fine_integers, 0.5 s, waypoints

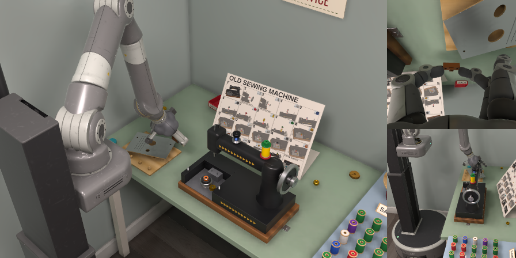R 568 148 82, 49 2 -87, 6 100 6, 30, tips 0 -28 158, 30 108 170, 0 25 160, -30 104 171. Base. Camera -494 -939 1321, 57 54 -62, 67 -74 -2
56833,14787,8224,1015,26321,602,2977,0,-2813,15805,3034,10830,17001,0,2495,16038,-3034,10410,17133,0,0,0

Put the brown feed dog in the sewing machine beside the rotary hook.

51327,4458,10224,820,25987,697,1588,0,-2433,15678,3034,11273,16704,0,1985,15832,-3034,10105,17337,-2,0,-1
